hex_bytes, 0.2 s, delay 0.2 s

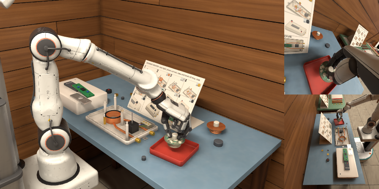R 155 694 1124, -1 100 0, 100 1 -2, 17, tips 22 47 176, 34 86 178, 9 86 178, -15 61 79, -31 59 72. Base. Camera 787, 1 41 91, 100 -2 0

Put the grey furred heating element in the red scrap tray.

8077F4806800800800FB1800800800800800800800800800800800800800800800800800800
